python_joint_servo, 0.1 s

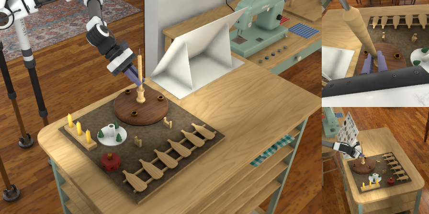R joints -62 103 95 106 125 56 -70, 892 109 139, 75 13 -64, 17 -99 0, 13. Torso joints 649. Base. Camera 1611 -748 947, -45 62 -64, 80 60 2
arm.servo_j([-1.082, 1.800, 1.662, 1.843, 2.187, 0.974, -1.225])
arm.gripper.move(0.013)
torso.move(0.649)
base.move(0.000, 0.000, 0.000)

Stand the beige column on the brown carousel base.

arm.servo_j([-1.081, 1.791, 1.670, 1.845, 2.202, 0.973, -1.232])
arm.gripper.move(0.000)
